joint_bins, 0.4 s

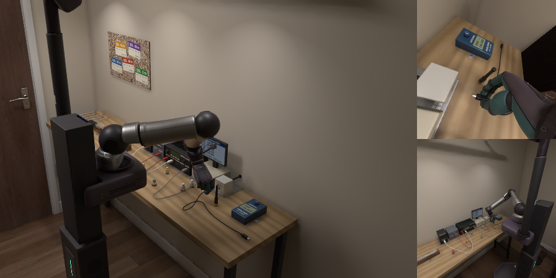R joints 42 78 57 107 79 -80 -9, 485 -59 62, 16 14 -98, -20 -96 -17, 7, tips 14 36 125, 24 58 126, 6 60 125, -10 43 56, -22 41 51. Torso joints 844. Base. Camera -537 -1163 969, 62 67 -40, 74 -67 4

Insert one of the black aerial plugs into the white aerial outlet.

124 136 129 102 140 131 101 0 128 128 128 128 128 128 128 128 128 128 128 128 128 128 128 128 128 128 128
